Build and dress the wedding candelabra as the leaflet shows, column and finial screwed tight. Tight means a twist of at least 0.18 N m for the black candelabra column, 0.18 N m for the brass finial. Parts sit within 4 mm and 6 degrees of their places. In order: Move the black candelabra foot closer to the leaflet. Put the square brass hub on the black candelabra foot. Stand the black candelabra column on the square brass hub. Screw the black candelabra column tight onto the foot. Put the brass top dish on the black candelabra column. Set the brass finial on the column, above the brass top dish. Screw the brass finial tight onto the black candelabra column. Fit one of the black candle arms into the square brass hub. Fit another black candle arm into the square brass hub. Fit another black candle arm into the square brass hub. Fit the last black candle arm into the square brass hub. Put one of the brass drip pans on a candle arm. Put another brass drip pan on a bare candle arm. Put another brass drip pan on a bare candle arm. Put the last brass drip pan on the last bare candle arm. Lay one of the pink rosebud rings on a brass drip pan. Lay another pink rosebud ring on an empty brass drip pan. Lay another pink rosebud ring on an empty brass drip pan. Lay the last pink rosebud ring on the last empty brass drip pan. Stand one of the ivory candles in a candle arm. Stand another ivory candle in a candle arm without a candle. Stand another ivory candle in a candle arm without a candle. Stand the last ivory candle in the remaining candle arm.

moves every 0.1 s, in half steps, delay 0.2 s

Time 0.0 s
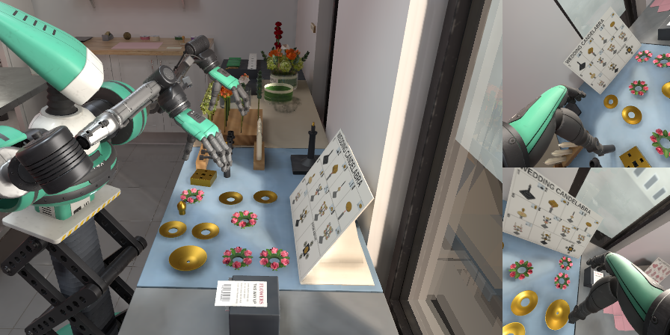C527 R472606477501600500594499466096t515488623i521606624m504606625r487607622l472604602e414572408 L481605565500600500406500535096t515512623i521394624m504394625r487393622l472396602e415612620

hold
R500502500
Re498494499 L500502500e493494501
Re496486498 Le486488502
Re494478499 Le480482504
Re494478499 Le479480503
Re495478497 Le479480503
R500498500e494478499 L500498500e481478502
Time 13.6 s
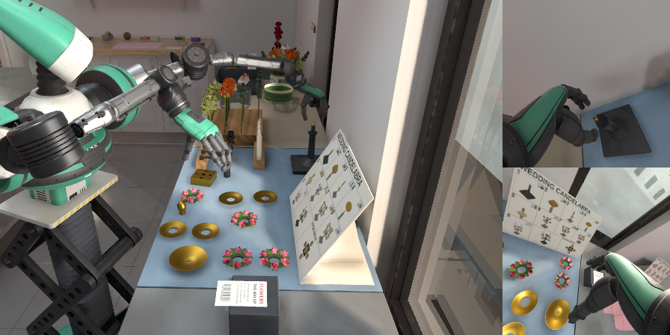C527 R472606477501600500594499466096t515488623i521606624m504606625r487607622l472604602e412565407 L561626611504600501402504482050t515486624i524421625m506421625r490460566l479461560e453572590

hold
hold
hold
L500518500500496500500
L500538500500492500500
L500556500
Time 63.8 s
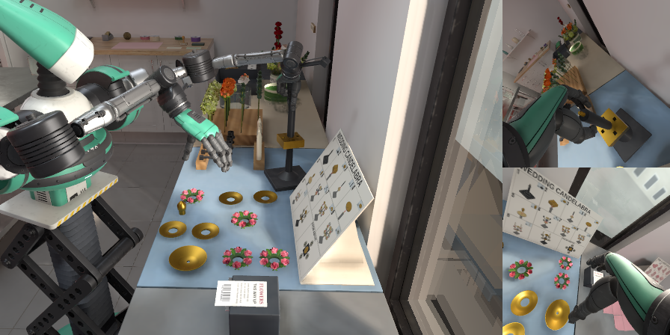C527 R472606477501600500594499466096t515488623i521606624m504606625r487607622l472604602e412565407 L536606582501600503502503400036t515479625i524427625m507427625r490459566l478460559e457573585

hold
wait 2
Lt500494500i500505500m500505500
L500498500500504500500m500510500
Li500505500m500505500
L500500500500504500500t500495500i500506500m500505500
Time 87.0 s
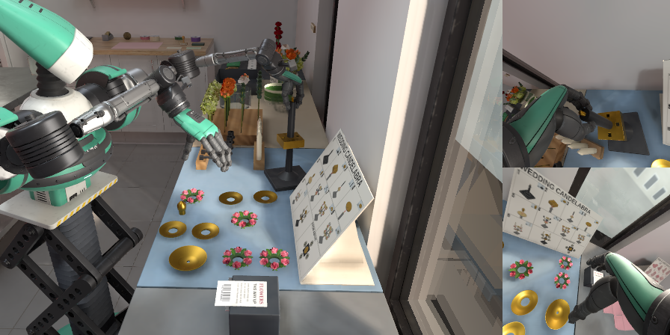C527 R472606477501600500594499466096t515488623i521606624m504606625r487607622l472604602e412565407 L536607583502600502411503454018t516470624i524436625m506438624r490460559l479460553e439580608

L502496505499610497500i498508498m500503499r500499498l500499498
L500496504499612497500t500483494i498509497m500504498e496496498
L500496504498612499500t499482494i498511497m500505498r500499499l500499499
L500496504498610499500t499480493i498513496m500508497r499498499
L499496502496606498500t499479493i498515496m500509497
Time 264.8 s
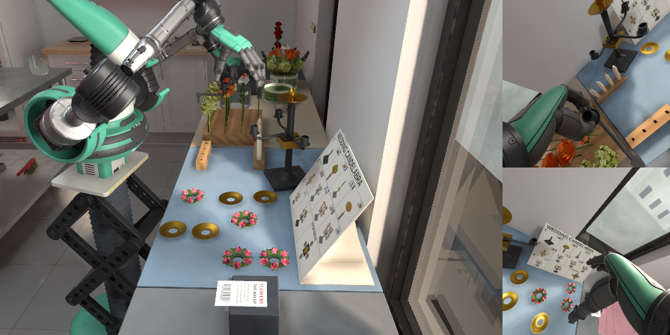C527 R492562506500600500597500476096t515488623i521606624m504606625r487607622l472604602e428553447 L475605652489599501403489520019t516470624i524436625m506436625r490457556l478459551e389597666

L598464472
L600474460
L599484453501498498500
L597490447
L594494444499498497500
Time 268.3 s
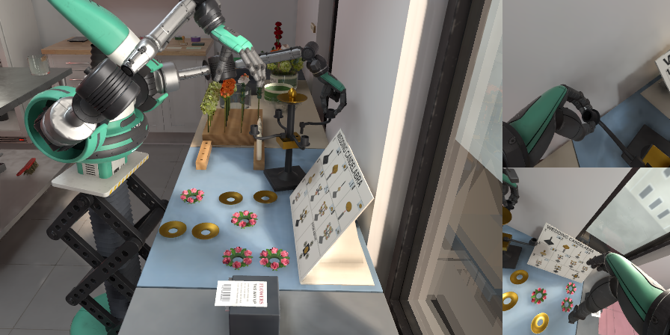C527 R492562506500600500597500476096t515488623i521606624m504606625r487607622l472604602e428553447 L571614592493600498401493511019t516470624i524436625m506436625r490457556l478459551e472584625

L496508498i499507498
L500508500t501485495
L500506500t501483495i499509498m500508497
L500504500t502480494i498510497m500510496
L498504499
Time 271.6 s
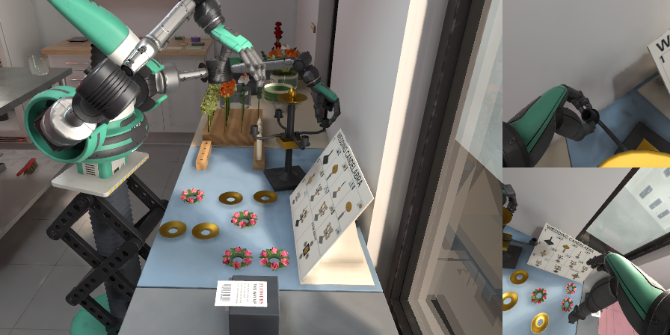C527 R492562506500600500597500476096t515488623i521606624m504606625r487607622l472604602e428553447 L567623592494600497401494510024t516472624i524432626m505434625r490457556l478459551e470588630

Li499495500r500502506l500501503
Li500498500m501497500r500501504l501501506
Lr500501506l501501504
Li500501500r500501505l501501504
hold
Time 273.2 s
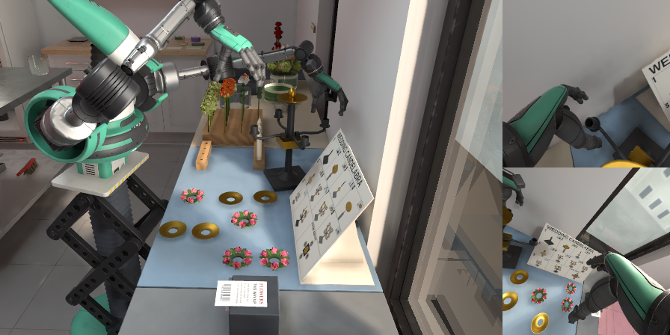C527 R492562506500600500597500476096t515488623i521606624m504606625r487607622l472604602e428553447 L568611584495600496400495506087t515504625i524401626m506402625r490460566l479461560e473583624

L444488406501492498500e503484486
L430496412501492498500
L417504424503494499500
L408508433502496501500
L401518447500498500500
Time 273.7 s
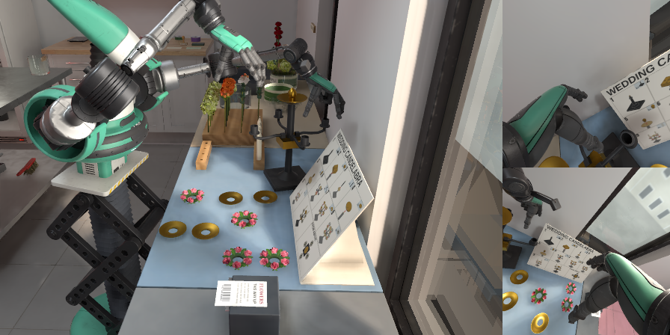C527 R492562506500600500597500476096t515488623i521606624m504606625r487607622l472604602e428552447 L555606556497600497400497497096t515509624i524398626m506398625r490460566l479461560e474579617

L398526459500498500500
L399536470e492510525
L399546479502500501500e491512527
L405562489502502501500e490518529
L416574499502504501500
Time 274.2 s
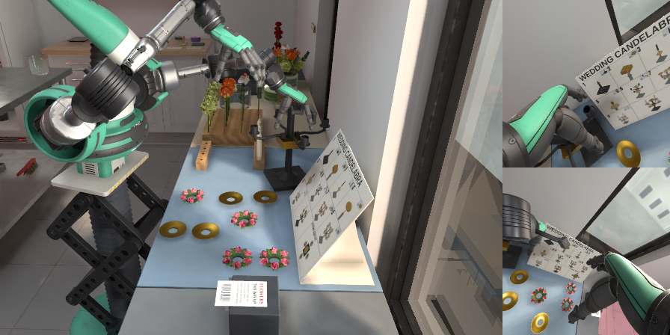C527 R492562506500600500597500476096t515488623i521606624m504606625r487607622l472604602e428553447 L530613544499600498400498495096t515509624i524398626m506398625r490460566l479461560e473582622

L432588507502504501500
L447598512501506498500
L466606515501506498500
L484610514500508500500e487538522
L502614514502508501500e489536517
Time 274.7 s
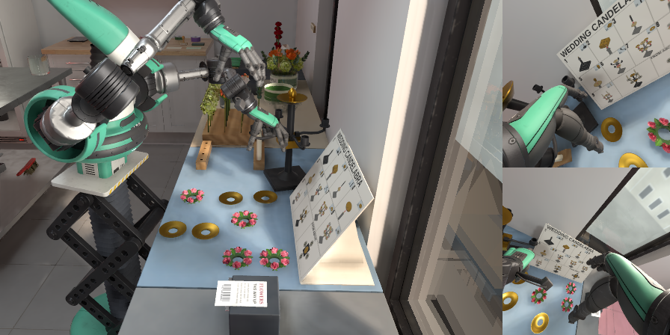C527 R492562506500600500597500476096t515488623i521606624m504606625r487607622l472604602e428553447 L511635545500600499400500499096t515509624i524398626m506398625r490460566l479461560e470591630

L514610513501510498500e490536511
L519598511501510498500
L520576510501508498500
L513544504
hold
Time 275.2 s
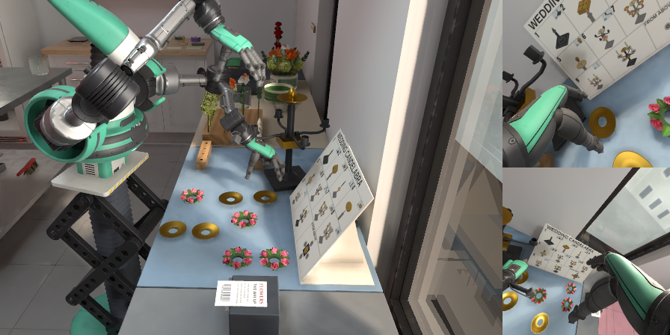C527 R492562506500600500597500476096t515488623i521606624m504606625r487607622l472604602e428552447 L513662548500600500400500507096t515509624i524398626m506398625r490460566l479461560e468600632

L500500500
hold
hold
hold
L499516502
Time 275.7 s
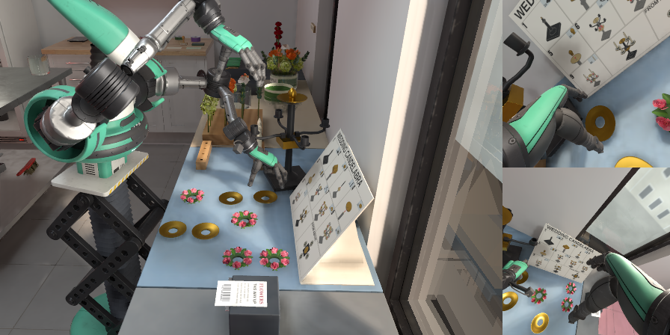C527 R492562506500600500597500476096t515488623i521606624m504606625r487607622l472604602e428552447 L514666549501600500400501508096t515509624i524398626m506398625r490460566l479461560e468601632

L496532503
L496544503
L499544502
L500540500
L500530500
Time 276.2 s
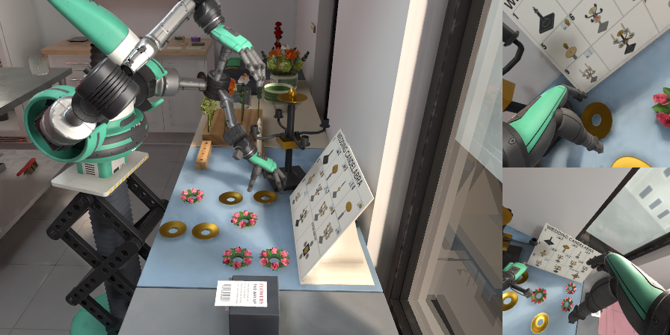C527 R492562506500600500597500476096t515488623i521606624m504606625r487607622l472604602e428552447 L513674549501600500400501508096t515509624i524398626m506398625r490460566l479461560e467604631

L500516500
hold
hold
hold
Lt500497500m500503500
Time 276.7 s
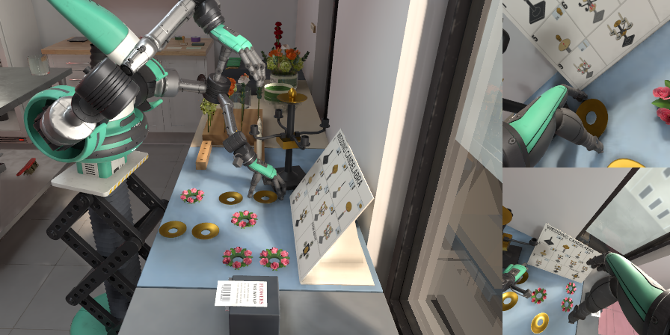C527 R492562506500600500597500476096t515488623i521606624m504606625r487607622l472604602e428552447 L513678549501600500400501508096t515509624i524398626m506397625r490460566l479461560e467606631

Lt500491500i500506500m500509500
Lt500487500i500510500m500512500
Lt500489500i500510499m500512500
Lt500494500i500507499m500505500
Li500499500m500501500
Lt500492501i500501501m500503501r500500499l500500499
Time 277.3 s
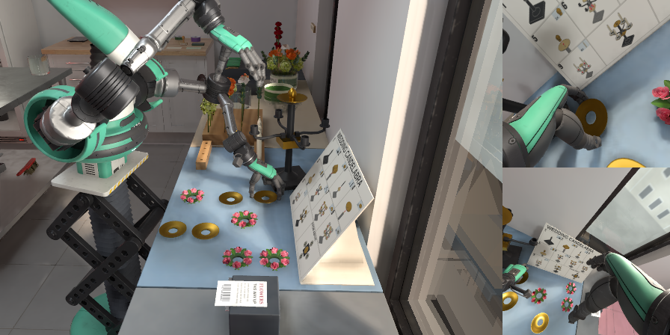C527 R492562506500600500597500476096t515488623i521606624m504606625r487607622l472604602e428552447 L513678549501600500400501508078t515500624i524407625m506407625r490460566l479461560e467606631

Lt500488501i500503501m500504500r500500497l501500497
hold
Lm500505500r500500497
Li499504500r500500497l501500497
hold
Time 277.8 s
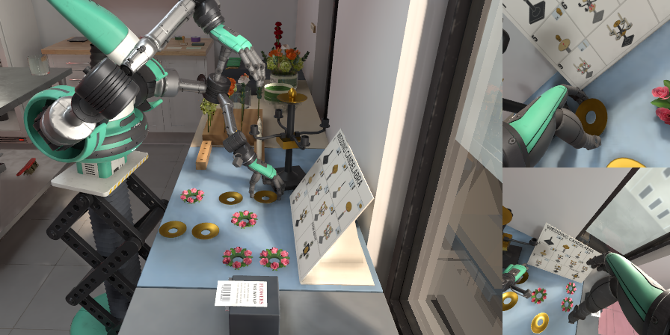C527 R492562506500600500597500476096t515488623i521606624m504606625r487607622l472604602e428552447 L513678549501600500400501508077t515499624i524406626m506407625r490460563l479461557e467606631

Lr500500497
L500500500i500504501r500500497l500500498
L500488500e503486504
L502470501
L505444498r500499498l500499498
L507422499
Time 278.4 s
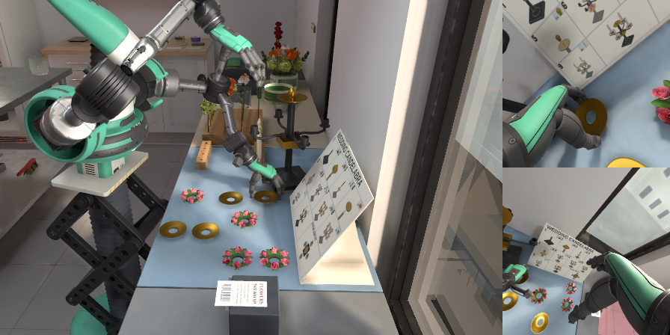C527 R492562506500600500597500476096t515488623i521606624m504606625r487607622l472604602e428553447 L513676549501600500400501508077t515498624i524406626m506406625r491460559l479461553e468604631

L510402498500498500500
L513392497499496502500r499499499l500499499e505456504
L513390495e505454498
L517390497502498501500e505456498
L519390498502498501500r500498499l500499500e506458492
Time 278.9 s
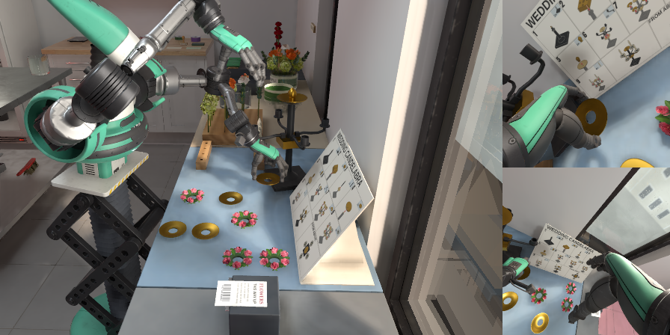C527 R492562506500600500597500476096t515488623i521606624m504606625r487607622l472604602e428553447 L515656549501600500400501506077t515498624i524406626m506406625r490459557l479460551e468597633

L521392499e507464490
L524388501500498500500e504462491
L528392502499498502500e506458483
L533392505499498502500
L538398510500498500500
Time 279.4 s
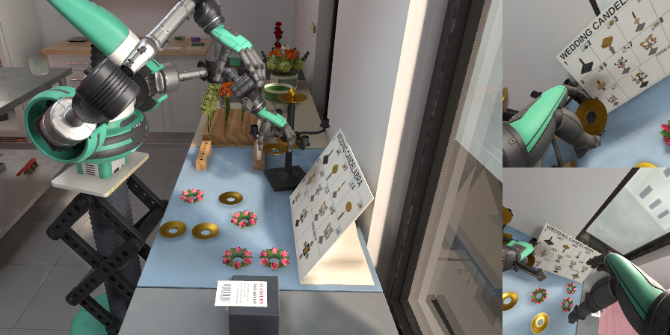C527 R492562506500600500597500476096t515488623i521606624m504606625r487607622l472604602e428553447 L521628548500600500400500504077t515498624i524406626m506406625r490457556l478458551e469587631

L546402516500498500500
L554406522500498500500
L562418533
L569430545500498500500
L574446558e496478494
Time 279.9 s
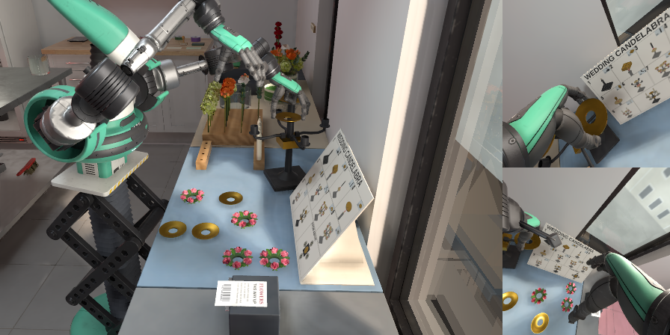C527 R492562506500600500597500476096t515488623i521606624m504606625r487607622l472604602e428552447 L533600552499600500400499503077t515498624i524406626m506406625r490457556l478458551e471576625

L575462570
L573478578
L570490584500498500500
L563506589
L555516592
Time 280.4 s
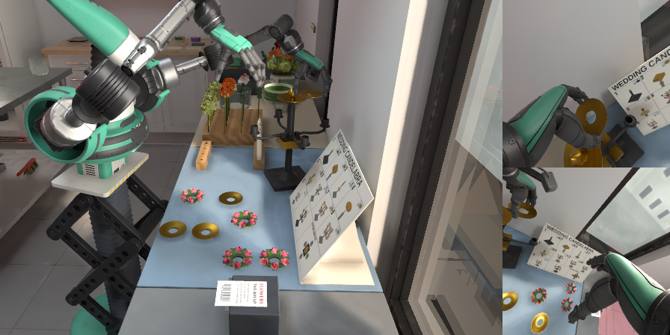C527 R492562506500600500597500476096t515488623i521606624m504606625r487607622l472604602e428553447 L550589567499600500400499502077t515498624i524406626m506406625r490457556l478458551e471573623

L547528594e494514522
L541542594e491516527
L534560581e491526527
L530576566500498500500e494534522
L530578544e497530512
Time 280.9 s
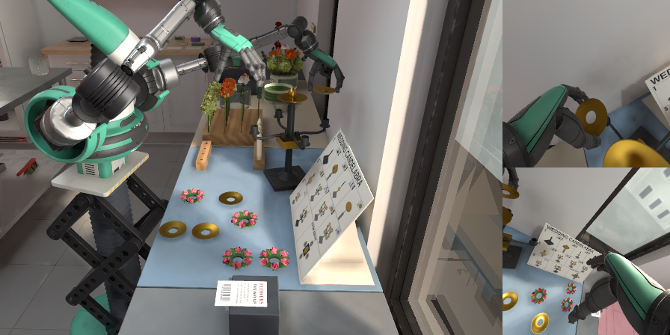C527 R492562506500600500597500476096t515488623i521606624m504606625r487607622l472604602e428552447 L564594591498600500400498501077t515498624i524406626m506406625r490457556l478458551e470576627

L527568522
L517540506
hold
hold
hold
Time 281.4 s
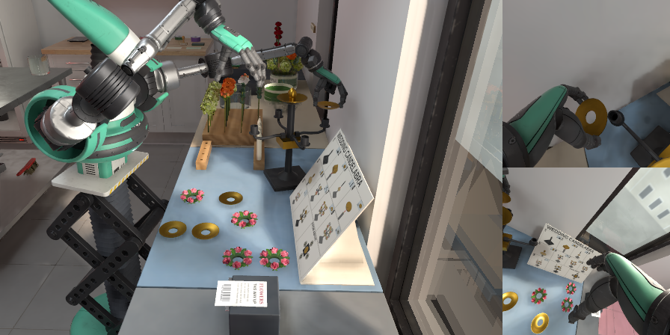C527 R492562506500600500597500476096t515488623i521606624m504606625r487607622l472604602e428552447 L571612601498600500400498500077t515498624i524406626m506406625r490457556l478458551e470582629

hold
hold
L497508483497500510500
L495516464495500520500
L496524454492500525500
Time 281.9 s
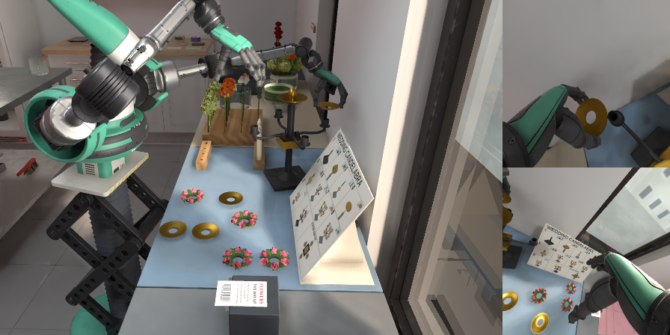C527 R492562506500600500597500476096t515488623i521606624m504606625r487607622l472604602e428552447 L571612601498600500400498500077t515498624i524406626m506406625r490457556l478458551e471582627

L494528457493500523500
L496526471497500516500
L496522489
L496512500
L495504502
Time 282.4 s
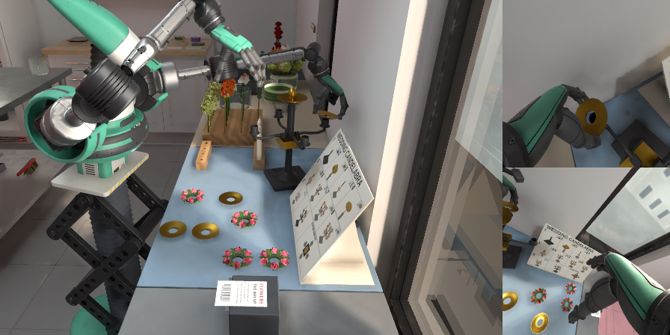C527 R492562506500600500597500476096t515488623i521606624m504606625r487607622l472604602e428552447 L570618592480598495402480501077t515498624i524406626m506406625r490457556l478458551e475583616

L494500499
L494500499
L494500499503500490500
L494500499505500480500
L491502500506500474500
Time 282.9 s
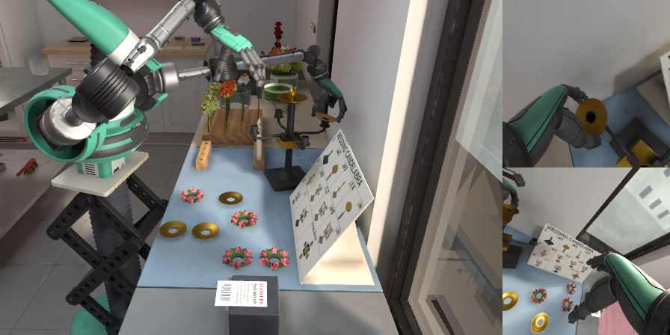C527 R492562506500600500597500476096t515488623i521606624m504606625r487607622l472604602e428552447 L568619592481598495402481500077t515498624i524406626m506406625r490457556l478458551e474584620

L492504498505500476500
L496504498503500484500t501491501i500505501
hold
hold
hold
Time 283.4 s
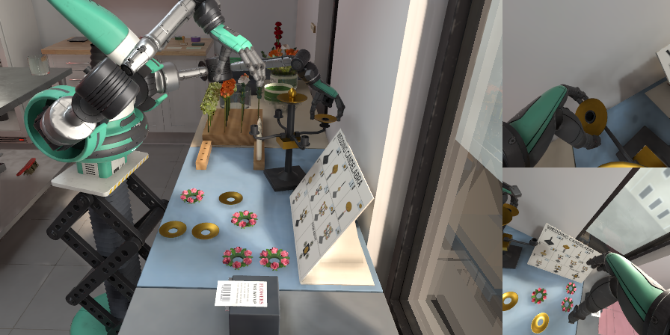C527 R492562507500600500597500476096t515488623i521606624m504606625r487607622l472604602e428553447 L568620591498600500400498500077t515498624i524406626m506406625r490457556l478458551e470586630

hold
hold
hold
L498508499
L500518500
L499524502
